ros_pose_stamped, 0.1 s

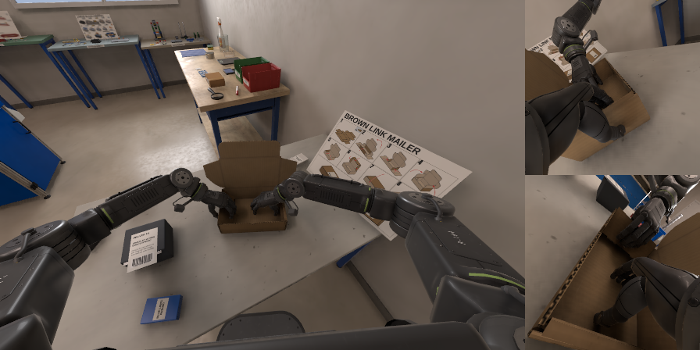R 478 -41 14, 0 1 -100, 19 98 1, 66, tips 12 0 104, 17 78 106, 3 79 105, -11 79 103, -23 79 90. L 460 110 39, -19 -14 -97, 2 99 -14, 32, tips 13 -20 104, 18 -64 105, 3 -66 105, -10 -65 102, -23 -64 92. Base. Camera 129 -6 610, 68 -5 -74, -7 -100 0
right_pose: {position: {x: 0.4780, y: -0.0411, z: 0.0140}, orientation: {x: 0.096, y: 0.995, z: 0.005, w: 0.002}}
right_gripper: {position: 0.0656}
right_thumb: {thumb_x: 0.0124, thumb_y: -0.0001, thumb_z: 0.1039}
right_index: {index_x: 0.0175, index_y: 0.0777, index_z: 0.1058}
right_middle: {middle_x: 0.0029, middle_y: 0.0785, middle_z: 0.1046}
right_ring: {ring_x: -0.0105, ring_y: 0.0788, ring_z: 0.1025}
right_little: {little_x: -0.0229, little_y: 0.0788, little_z: 0.0903}
left_pose: {position: {x: 0.4603, y: 0.1100, z: 0.0389}, orientation: {x: -0.014, y: -0.993, z: 0.070, w: 0.095}}
left_gripper: {position: 0.0321}
left_thumb: {thumb_x: 0.0130, thumb_y: -0.0198, thumb_z: 0.1038}
left_index: {index_x: 0.0175, index_y: -0.0636, index_z: 0.1053}
left_middle: {middle_x: 0.0033, middle_y: -0.0656, middle_z: 0.1051}
left_ring: {ring_x: -0.0101, ring_y: -0.0646, ring_z: 0.1023}
left_little: {little_x: -0.0232, little_y: -0.0637, little_z: 0.0916}
base: {forward: 0.0000, left: 0.0000, turn_left: 0.000}

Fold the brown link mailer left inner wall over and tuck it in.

right_pose: {position: {x: 0.4771, y: -0.0424, z: 0.0036}, orientation: {x: 0.096, y: 0.995, z: -0.003, w: -0.001}}
right_gripper: {position: 0.0640}
right_thumb: {thumb_x: 0.0124, thumb_y: 0.0014, thumb_z: 0.1042}
right_index: {index_x: 0.0175, index_y: 0.0783, index_z: 0.1059}
right_middle: {middle_x: 0.0030, middle_y: 0.0780, middle_z: 0.1053}
right_ring: {ring_x: -0.0105, ring_y: 0.0790, ring_z: 0.1025}
right_little: {little_x: -0.0231, little_y: 0.0800, little_z: 0.0897}
left_pose: {position: {x: 0.4612, y: 0.1136, z: 0.0296}, orientation: {x: -0.014, y: -0.989, z: 0.054, w: 0.138}}
left_gripper: {position: 0.0132}
left_thumb: {thumb_x: 0.0130, thumb_y: -0.0268, thumb_z: 0.1028}
left_index: {index_x: 0.0175, index_y: -0.0586, index_z: 0.1053}
left_middle: {middle_x: 0.0033, middle_y: -0.0626, middle_z: 0.1051}
left_ring: {ring_x: -0.0101, ring_y: -0.0626, ring_z: 0.1023}
left_little: {little_x: -0.0232, little_y: -0.0607, little_z: 0.0916}
